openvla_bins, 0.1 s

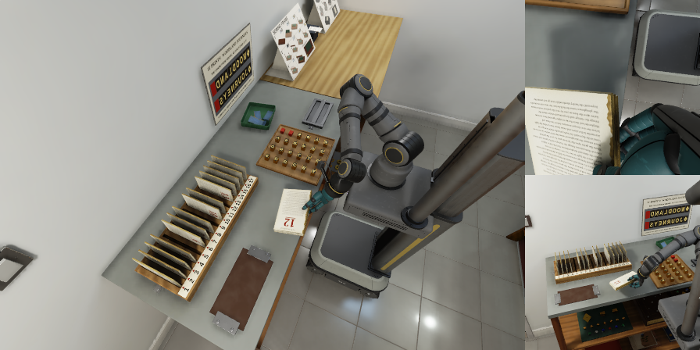R 151 117 866, -81 55 18, 41 33 85, 10, tips 13 32 103, 18 55 104, 3 53 104. Base. Camera 887, -4 -59 -81

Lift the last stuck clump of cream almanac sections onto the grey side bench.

128 132 127 129 130 133 0 128 128 128 128 128 128 128 128 128 128 128 128
